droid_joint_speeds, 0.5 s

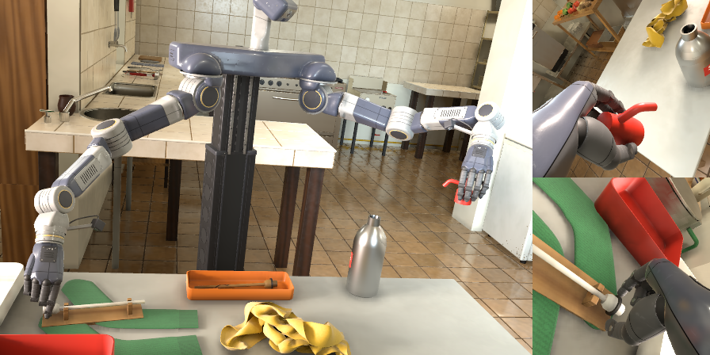R joints 75 65 -86 32 96 -39 -49, 477 -675 40, -2 -12 -99, 99 -13 0, 23, tips 15 21 125, 16 73 126, 6 44 74, -10 40 66, -22 39 60. L joints 43 84 -54 34 90 -89 -64, 627 385 301, 0 1 -100, -60 80 1, 37, tips 15 -19 124, 21 -71 125, 4 -71 126, -12 -64 121, -28 -66 110. Torso joints 645. Base. Camera 1572 -754 703, -84 46 -29, 44 89 11

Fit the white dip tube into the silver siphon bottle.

[0.00, 0.00, 0.00, 0.00, 0.00, 0.00, 0.00, 1.00, 0.000, 0.023, -0.002, 0.002, -0.031, -0.004, 0.000, 0.000, 0.000, 0.000, 0.000, 0.000, 0.000, 0.000, 0.000, 0.00, 0.00, 0.00, 0.00, 0.00, 0.00, 0.00, 0.77, 0.000, 0.000, 0.000, 0.000, 0.000, 0.000, 0.000, 0.000, 0.000, 0.000, 0.000, 0.000, 0.000, 0.000, 0.000, 0.000, 0.000, 0.000, 0.000]
